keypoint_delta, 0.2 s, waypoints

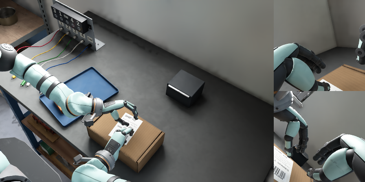R -26 789 468, 39 72 58, 43 -70 58, 18, tips 13 24 105, 17 54 105, 4 55 105. L -10 809 549, 65 71 -29, -72 43 -55, 25, tips 5 -18 104, 18 -56 106, 4 -56 106. Base. Camera 928, 1 76 65, 100 -1 0

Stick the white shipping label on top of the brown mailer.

R517498490502496504498502498t500500500i500501500m500499500 L485504482505497501498501496t506496501i500500499m500499500 B500500500
